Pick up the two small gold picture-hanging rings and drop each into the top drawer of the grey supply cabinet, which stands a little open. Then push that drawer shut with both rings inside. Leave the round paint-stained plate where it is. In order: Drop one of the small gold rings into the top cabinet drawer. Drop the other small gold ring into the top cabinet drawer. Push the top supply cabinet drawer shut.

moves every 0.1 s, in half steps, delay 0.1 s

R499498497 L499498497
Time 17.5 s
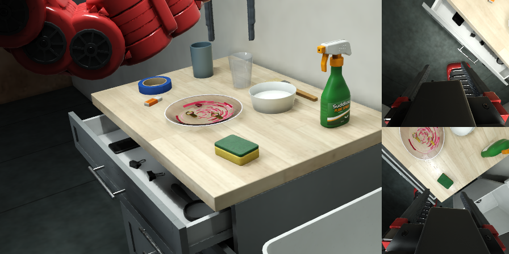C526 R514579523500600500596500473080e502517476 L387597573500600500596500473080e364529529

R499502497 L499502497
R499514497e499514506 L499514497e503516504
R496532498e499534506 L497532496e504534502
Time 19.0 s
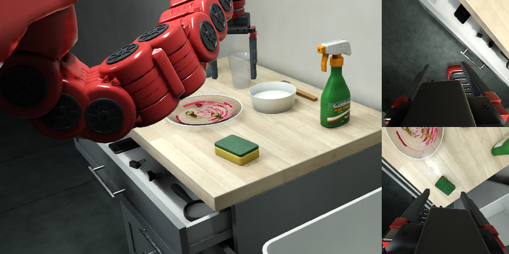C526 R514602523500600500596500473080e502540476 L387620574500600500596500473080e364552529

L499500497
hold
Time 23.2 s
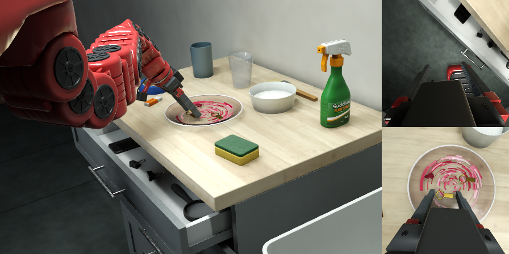C526 R486646578547585526549500413055e452575512 L387620573500600500596500473080e364552529

R499498497500500500460
R499498497500500500460
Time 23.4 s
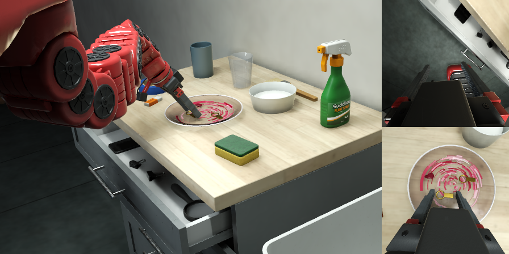C526 R486646578547585526549500413055e452575512 L387620573500600500596500473080e364552529

R499498497500500500460
R500498496500500500460
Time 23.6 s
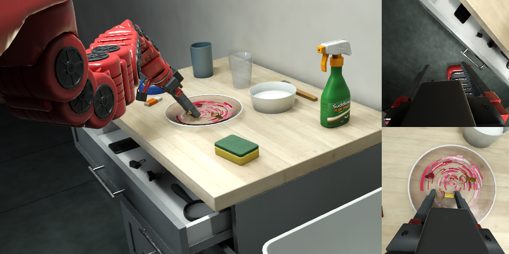C526 R486646579547585526549500413046e452575512 L387620573500600500596500473080e364552529

R501498494500500500490
R501498494500500500490
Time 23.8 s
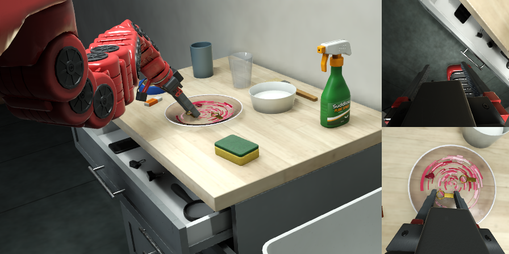C526 R486646579547585526549500413045e452575512 L387620573500600500596500473080e364552529

R501498494502500501490
R500498496
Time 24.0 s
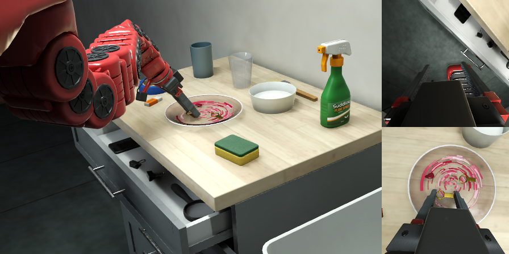C526 R486646578547585526549499413045e452575512 L387620573500600500596500473080e364552529

hold
R499498497500500500500
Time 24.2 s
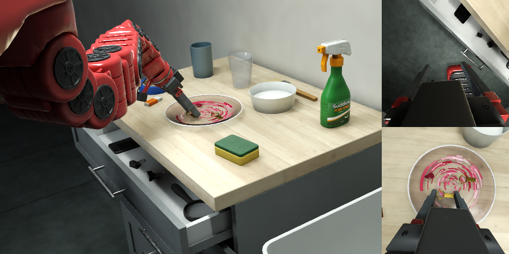C526 R486646578547585526549500413045e453575512 L387620573500600500596500473080e364552529

hold
hold
